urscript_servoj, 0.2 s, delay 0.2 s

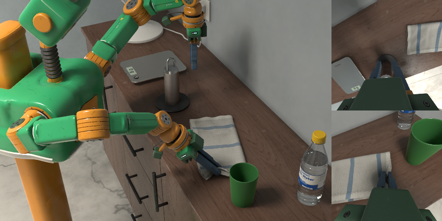R joints 115 3 -126 87 -106 38 -92, 502 47 827, 60 27 -75, 25 -96 -15, 6. L joints -23 121 41 76 -65 109 -147, 324 362 959, -1 1 -100, 43 -90 -1, 30. Torso joints 649. Camera 791 -894 1743, -34 74 -59, 92 38 -5
servoj([2.0056, 0.0599, -2.1962, 1.5165, -1.8586, 0.6605, -1.5990]) # right
rq_move(234) # right
servoj([-0.4031, 2.1051, 0.7165, 1.3326, -1.1377, 1.9103, -2.5663]) # left
rq_move(160) # left
set_torso([0.649])

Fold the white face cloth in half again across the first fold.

servoj([2.1189, 0.1963, -2.0795, 1.4772, -1.5383, 0.7344, -1.9857]) # right
servoj([-0.4009, 2.1039, 0.7166, 1.3346, -1.1377, 1.9113, -2.5654]) # left
